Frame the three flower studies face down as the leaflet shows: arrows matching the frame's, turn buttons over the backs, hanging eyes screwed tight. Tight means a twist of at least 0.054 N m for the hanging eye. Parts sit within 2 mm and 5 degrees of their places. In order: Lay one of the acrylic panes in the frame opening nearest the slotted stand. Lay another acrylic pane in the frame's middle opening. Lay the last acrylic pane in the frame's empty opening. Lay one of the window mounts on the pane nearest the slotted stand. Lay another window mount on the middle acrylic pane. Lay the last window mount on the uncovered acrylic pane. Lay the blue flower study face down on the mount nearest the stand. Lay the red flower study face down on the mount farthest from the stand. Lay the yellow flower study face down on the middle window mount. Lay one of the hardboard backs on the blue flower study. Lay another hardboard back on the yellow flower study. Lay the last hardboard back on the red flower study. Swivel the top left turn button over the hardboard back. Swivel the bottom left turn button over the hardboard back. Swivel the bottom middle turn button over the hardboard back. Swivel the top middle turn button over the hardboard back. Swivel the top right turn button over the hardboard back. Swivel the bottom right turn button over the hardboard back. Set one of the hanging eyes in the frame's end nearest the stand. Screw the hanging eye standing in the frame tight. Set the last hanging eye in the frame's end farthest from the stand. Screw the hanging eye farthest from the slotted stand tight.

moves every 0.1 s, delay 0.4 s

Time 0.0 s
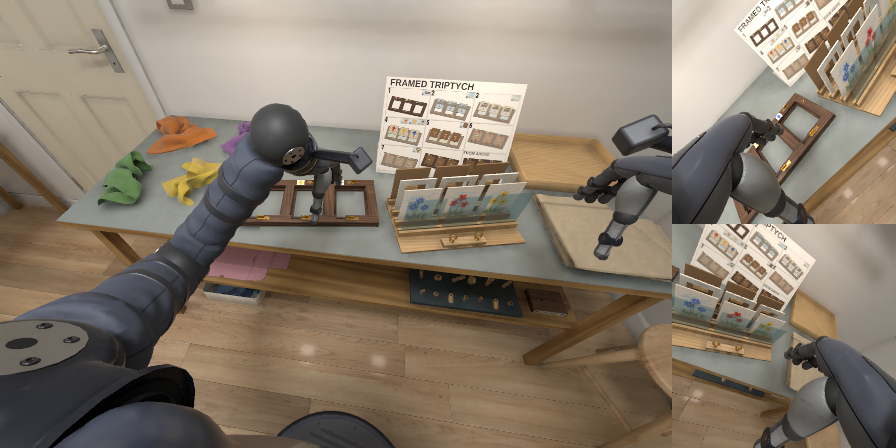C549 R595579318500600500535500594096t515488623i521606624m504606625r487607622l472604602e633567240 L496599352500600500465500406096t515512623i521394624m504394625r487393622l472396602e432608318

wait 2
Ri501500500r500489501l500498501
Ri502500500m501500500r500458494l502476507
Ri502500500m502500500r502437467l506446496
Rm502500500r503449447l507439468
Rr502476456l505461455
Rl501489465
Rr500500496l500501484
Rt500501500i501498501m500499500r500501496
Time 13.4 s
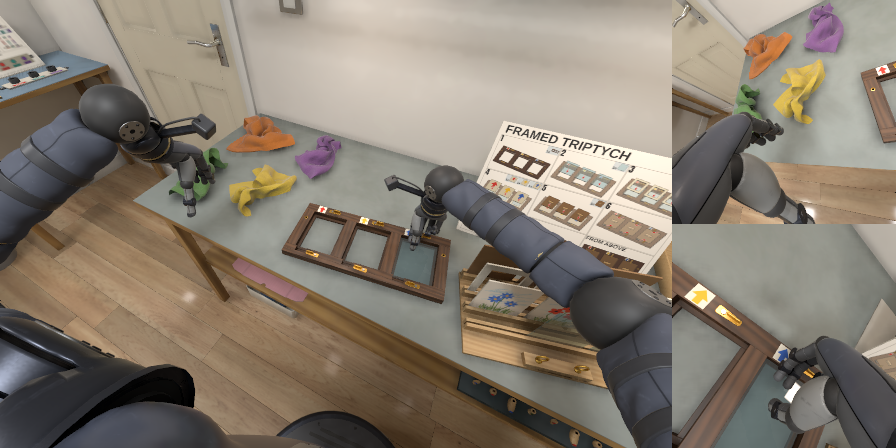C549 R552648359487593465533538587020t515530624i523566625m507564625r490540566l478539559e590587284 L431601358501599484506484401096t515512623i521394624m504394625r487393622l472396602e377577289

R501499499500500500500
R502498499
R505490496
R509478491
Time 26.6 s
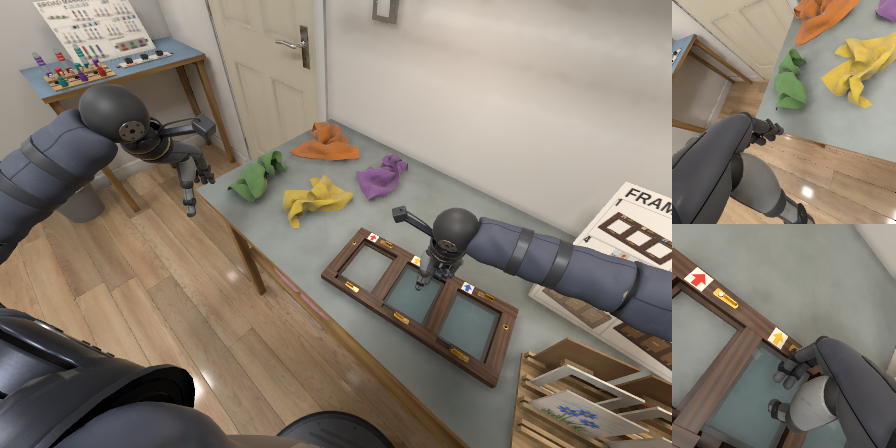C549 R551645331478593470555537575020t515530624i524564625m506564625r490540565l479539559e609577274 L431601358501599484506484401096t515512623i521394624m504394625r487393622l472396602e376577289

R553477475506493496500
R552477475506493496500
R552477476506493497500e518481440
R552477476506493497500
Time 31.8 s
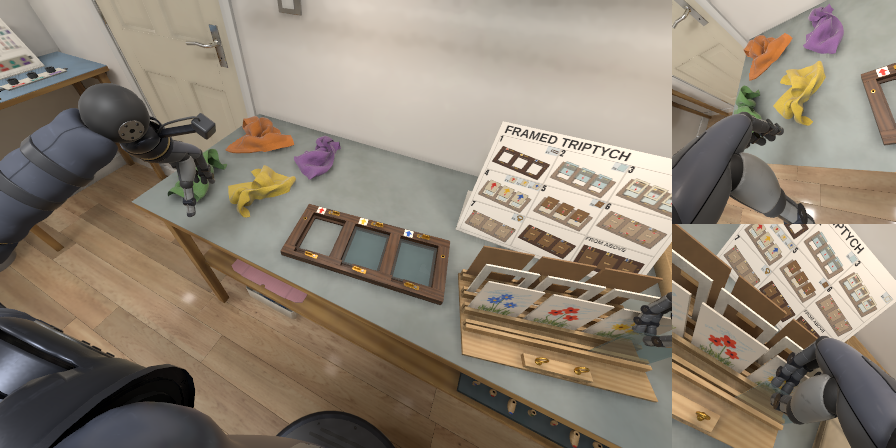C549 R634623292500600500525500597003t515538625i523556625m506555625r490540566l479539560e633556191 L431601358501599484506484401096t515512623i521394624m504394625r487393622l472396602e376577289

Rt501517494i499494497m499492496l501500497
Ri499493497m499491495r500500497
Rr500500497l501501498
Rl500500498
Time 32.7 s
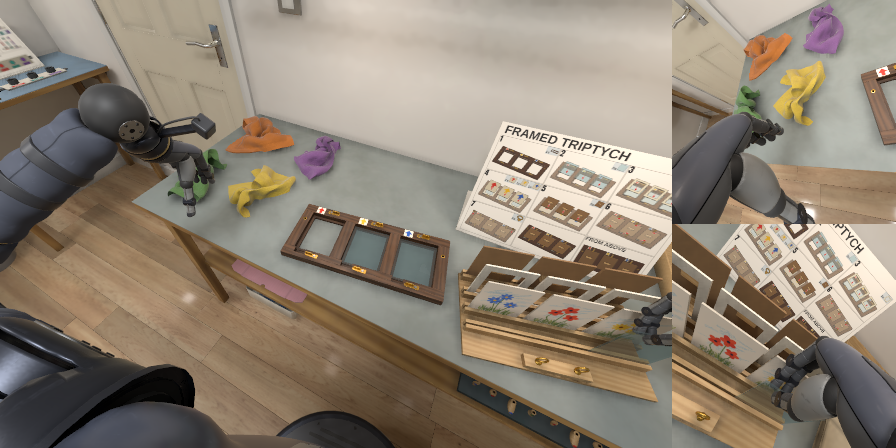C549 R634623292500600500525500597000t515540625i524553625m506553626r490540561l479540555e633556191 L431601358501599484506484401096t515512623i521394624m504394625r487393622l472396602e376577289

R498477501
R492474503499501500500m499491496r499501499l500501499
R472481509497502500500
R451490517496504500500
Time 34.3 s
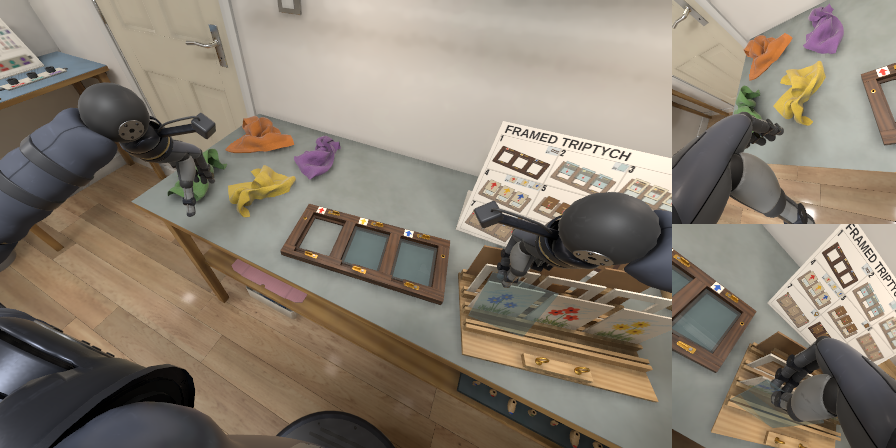C549 R572609314499598482542517589000t515540625i523554625m506553626r490543556l478542551e630558249 L431600358500599485506485401096t515512623i521394624m504394625r487393622l472396602e376577289

R447497540495505501500e443494542
R450496543495505501500
R453496546496505501500
R457498545496504501500e436493524 Le500500500
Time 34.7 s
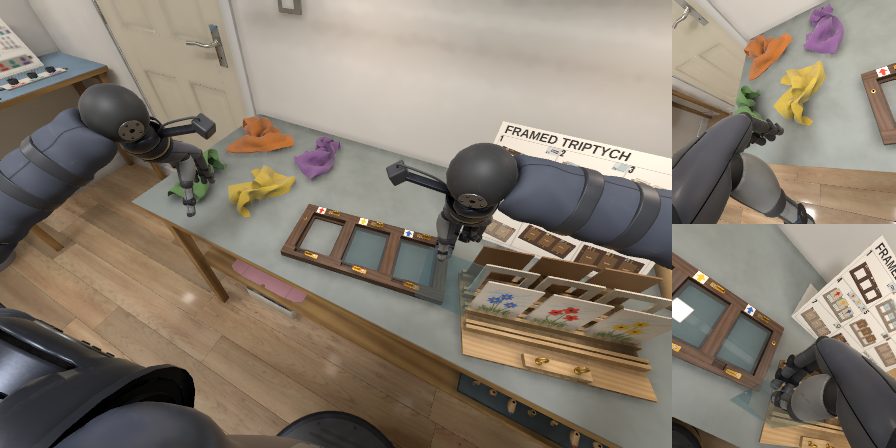C549 R547608327497596473549525584000t515540625i523554625m506553626r490543556l478542551e610558277 L431600358501599485506485401096t515512623i521394624m504394625r487393622l472396602e376577289

R467498536497503501500e446487516
R478498525499503500500e463490507
R491498512
R499499504
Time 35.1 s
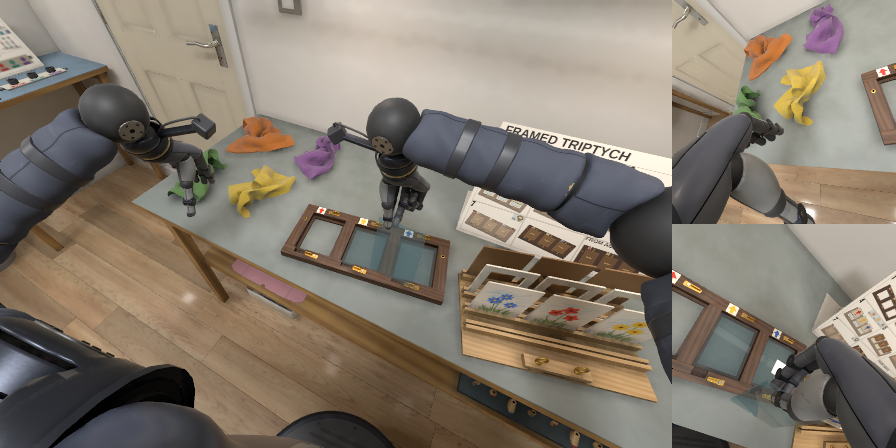C549 R528607343494594467554531578000t515540625i523554625m506553626r490543556l478542551e584556294 L431601358501599485506485401096t515512623i521394624m504394625r487393622l472396602e376577289

R502500501
Rt501515494
B501500501
B506500510
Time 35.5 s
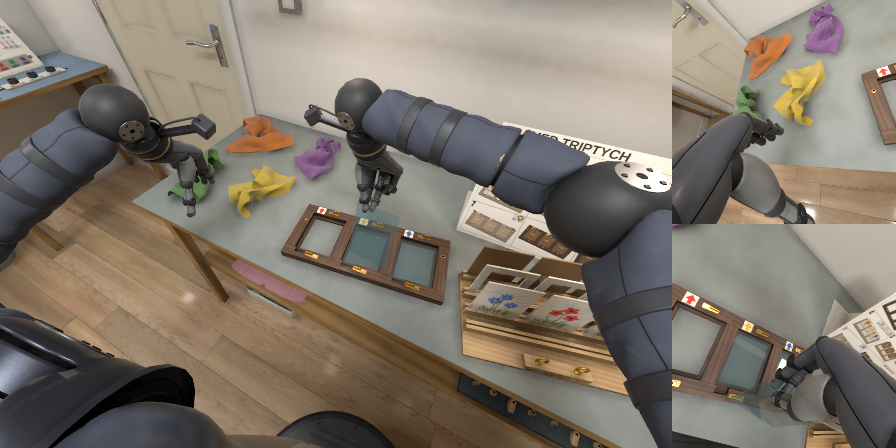C549 R517606355492593463557534574000t515540625i523554625m506553626r490543556l478542551e567553298 L431601358501599484506484401096t515512623i521394624m504394625r487393622l472396602e377577289

B516500527
R499501501 B527501545
L498502503 B534502557
B537502561
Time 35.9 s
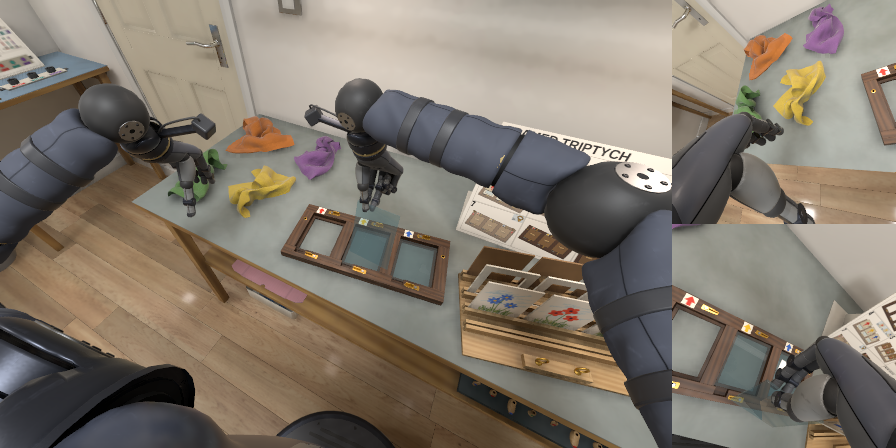C549 R518606355492593464557534575000t515540624i523554625m506553626r490543556l478542551e567553298 L431601358501599485506485401096t515512623i521394624m504394625r487393622l472396602e377577289

B536502558
L500498498 B531501549
B521501534
B510500516
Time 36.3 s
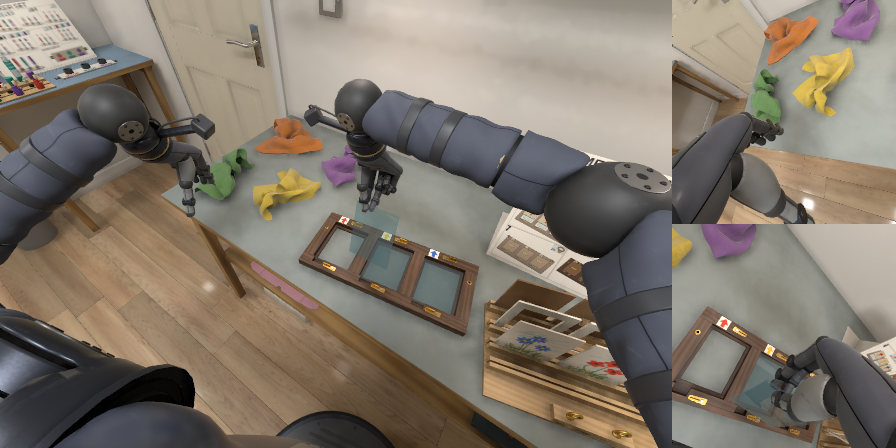C549 R517606355492593464557534575000t515540624i523554625m506553626r490543556l478542551e568553294 L430601358501599484506484401096t515512623i521394624m504394625r487393622l472396602e377578290

R502498497 L502498498
hold
hold
R500500501
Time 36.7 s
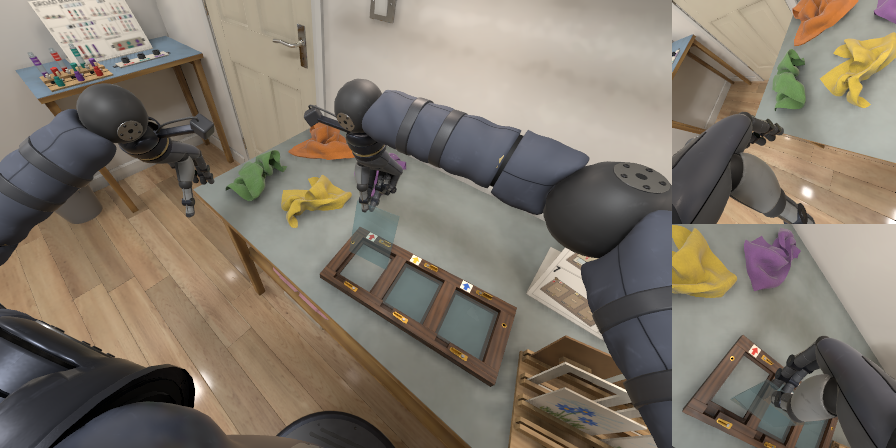C549 R517606354492593464557534575000t515540624i523554625m506553626r490543556l478542551e567553296 L430601357501599484506484401096t515512623i521394624m504394625r487393622l472396602e377578288

hold
hold
hold
hold
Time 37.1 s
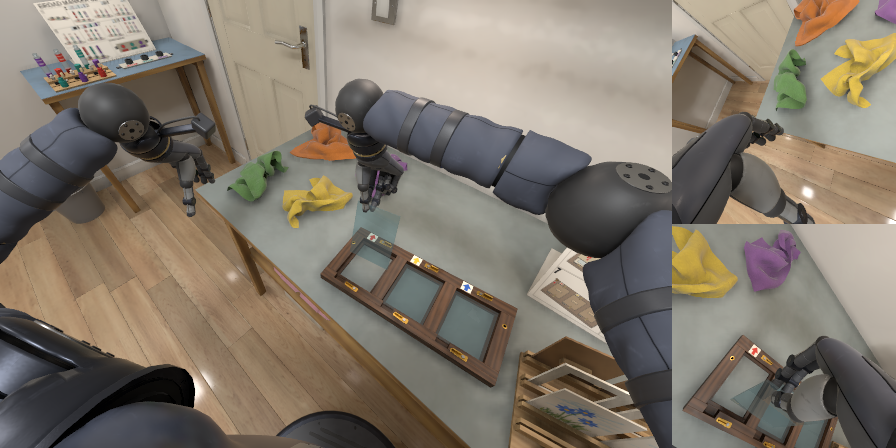C549 R518606355492593464557534575000t515540624i523554625m506553626r490543556l478542551e567553299 L431600358501599485506485401096t515512623i521394624m504394625r487393622l472396602e376577290

hold
R497513499499498502500
R494525497498495503500
R494527496498495503500
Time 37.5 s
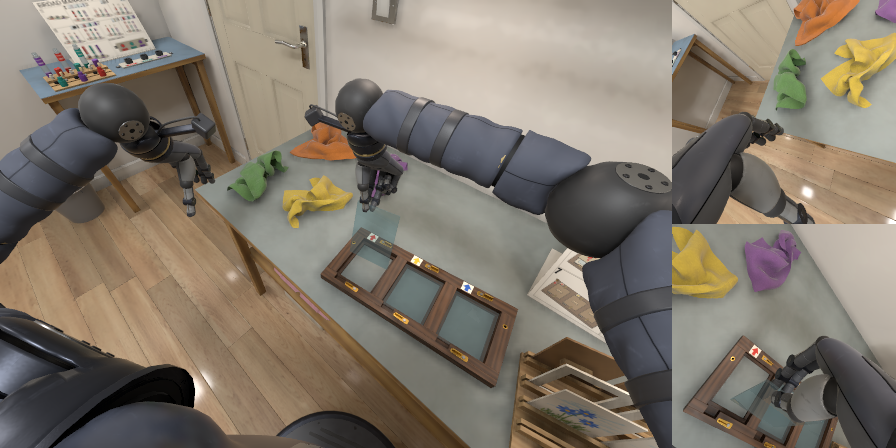C549 R517606355492593464557534575000t515540624i523554625m506553626r490543556l478542551e567553298 L431600358501599485506485401096t515512623i521394624m504394625r487393622l472396602e376577289

R496522497499496502500
R498517498
R499513499500500501500
R497512499t500515495i498493497
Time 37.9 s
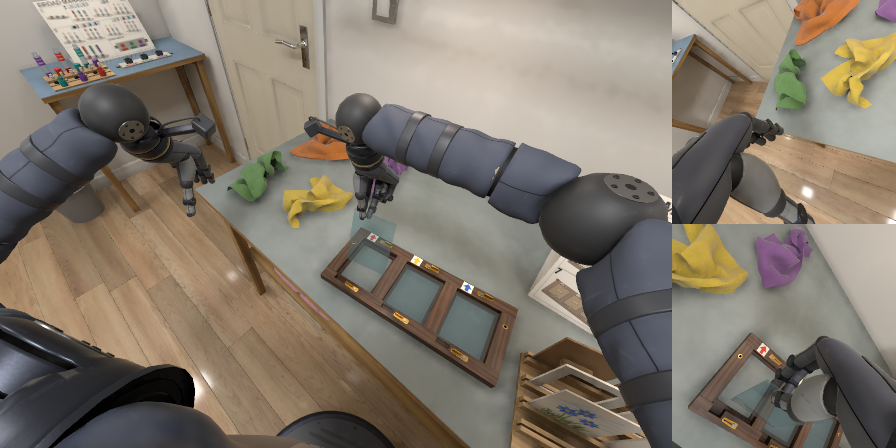C549 R516613354491592462553537577000t515540624i523554625m506553626r490543556l478542551e567556298 L431601358501599484506484401096t515512623i521394624m504394625r487393622l472396602e376577289

R496513499499500501500
R495510500
R495505500
R495502501500500501500
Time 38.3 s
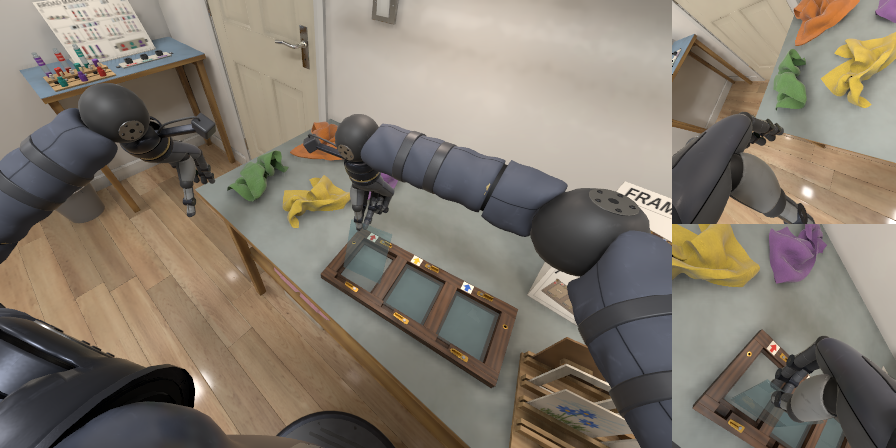C549 R515620353490592461550538577000t515540624i523554625m506553626r490543556l478542551e567561298 L431601358501599484506484401096t515512623i521394624m504394625r487393622l472396602e376577289

R496500501
R500500499502502503500
R504500495504503505500
R507501492504503506500e524502496
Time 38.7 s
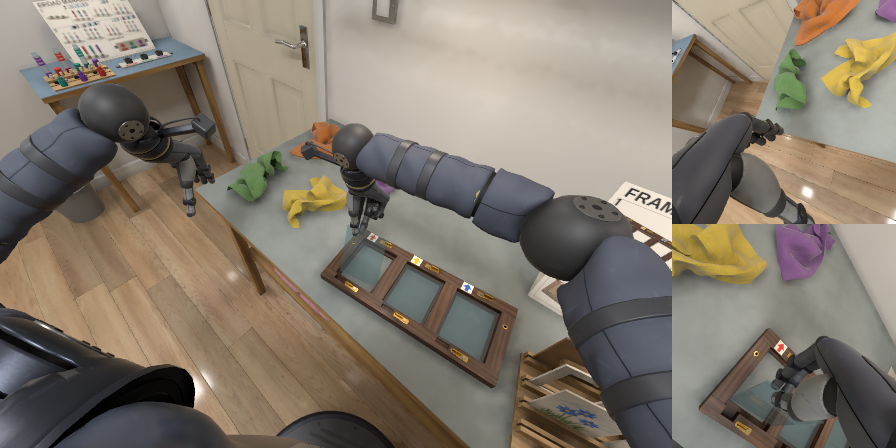C549 R512623353490591460550539577000t515540625i523554625m506553626r490543556l478542551e565563298 L431601358501599484506484401096t515512623i521394624m504394625r487393622l472396602e376577289

R506501490503503506500e523502495
R505505493501502504500e514503497
R503509498498501503500t501511496i500495498m500493497
R504509502494500504500t500504499i500498500m500498499
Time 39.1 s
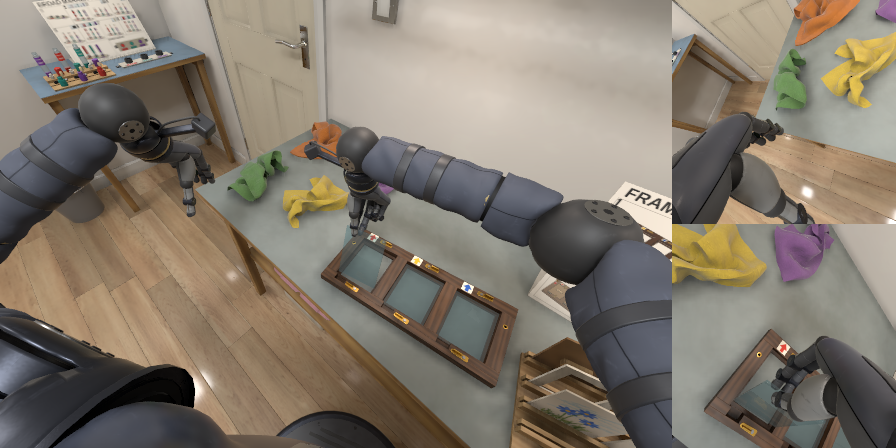C549 R512624353485592463550539577000t515540625i523554625m506553626r490543556l478542551e569565297 L431601358501599484506484401096t515512623i521394624m504394625r487393622l472396602e377577289

R507507505493500505500t500499500i500501500m500501500
R507506506493500505500t500498500i500502500m500502500
R506506505494500504500t500497500i500504500m500503500
R504506504498503502500t500496500i500504500m500504500
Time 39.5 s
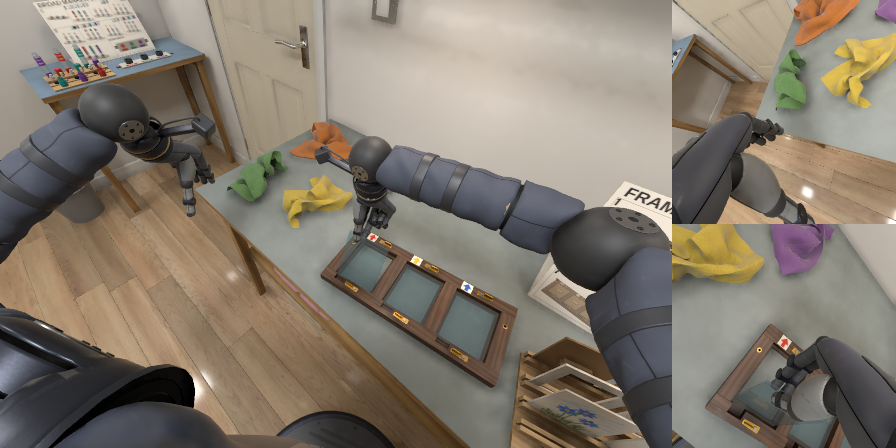C549 R514626350477591464549542576000t515540625i523554625m506553626r490543556l478542551e575566296 L431600358501599484506484401096t515512623i521394624m504394625r487393622l472396602e376577289

R504507504502506499500m500504500r500499502l500499501
R506512507t500490499i500511500m500511499r500496504l501497503
R508517511t500498499i500503500m500503499r500498506l501498505
R509522512t500491500i500509500m500509500r500499503l500499503
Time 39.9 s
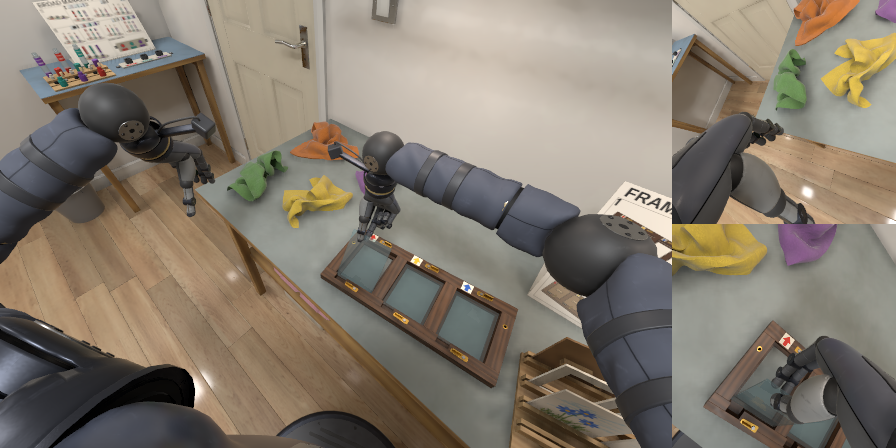C549 R517629352471585456547553571004t515537625i523557625m506556626r490543556l478542551e574569296 L431600358501599484506484401096t515512623i521394624m504394625r487393622l472396602e376577289

R508525511501500499500t500494500r500500502l500501504
R506525508503501498500r500501503l500499504
R505522506505500497500r500501504l501499504
R505513508504500497500
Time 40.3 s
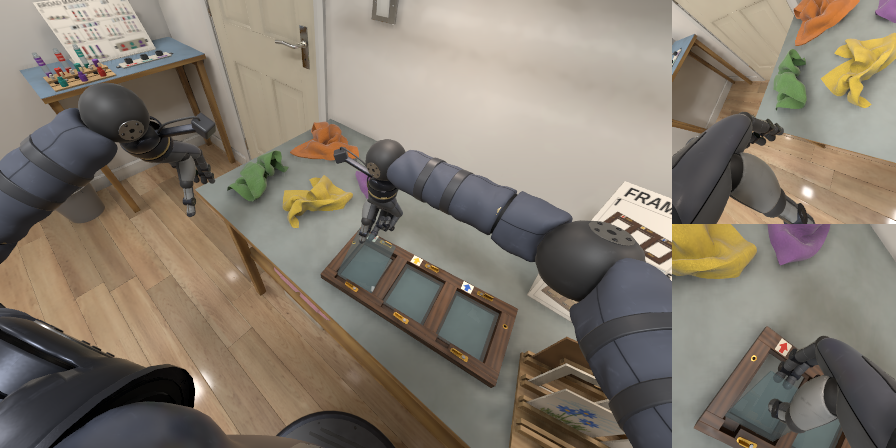C549 R519635356470586459550551570018t515531624i523564625m506563625r490541560l479540554e573571296 L431600358501599485506485401096t515512623i521394624m504394625r487393622l472396602e376577289

R506505509503500498500r500500502
R507501510503500498500r500499501
R507501509t500502500i500497500m500498499r500499501
R505501506501500499500t501505499i500498500m500497499
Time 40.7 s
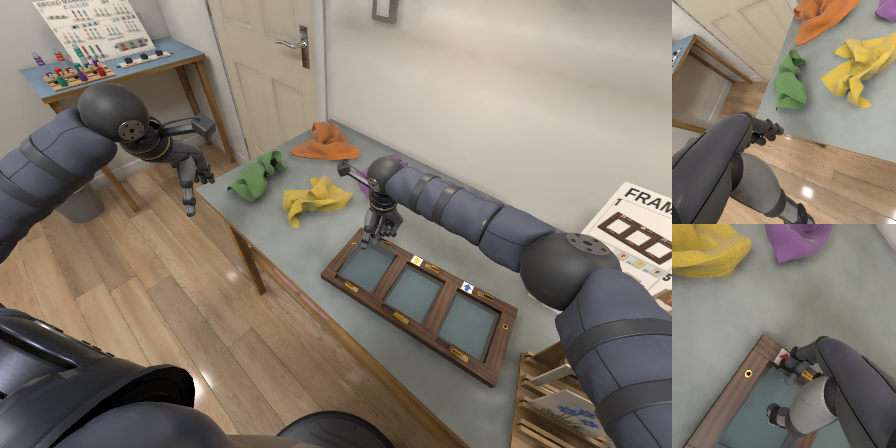C549 R522645360473589463552546572030t515525624i523570625m506569626r490541564l479539559e570576295 L431600358501599484506484401096t515512623i521394624m504394625r487393622l472396602e376577289

R502501501t501509498i500496499m500495498r500500498l500501498
R497502496t501500500i501500500m499500500r500500501l500500501e502497500
R495502490t500502500i500498500m500499500r500499500l501500500
R494506475502500498500t499498501m500499501r500500501l500500501e520508493
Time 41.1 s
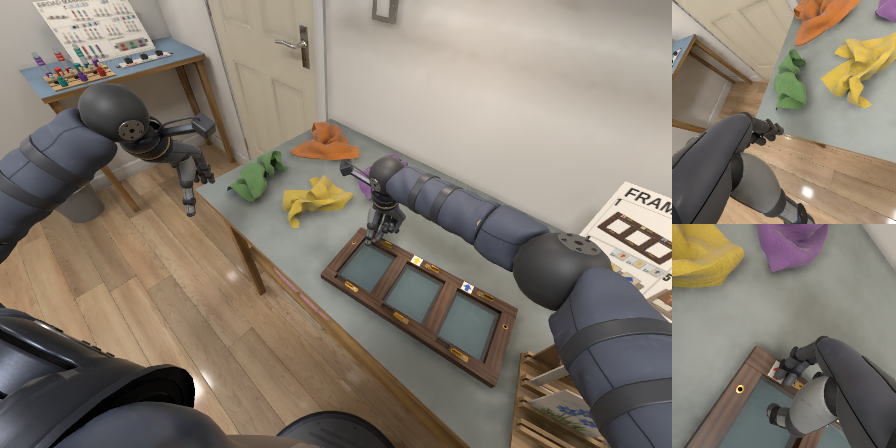C549 R525645364475590465553543573029t515525624i523569625m506569626r490541565l479539559e568576295 L431600358501599484506484401096t515512623i521394624m504394625r487393622l472396602e376577289

R495510464504500497500t500501500i500499500m500499500e528516489
R498508473504500498500t500507498i500496499m500497499r500500498l500500498
R500504489t500501500i500499500m500499500r500500501l501500500
R500500499t500505499i500497499m500497499r500500499l500500499
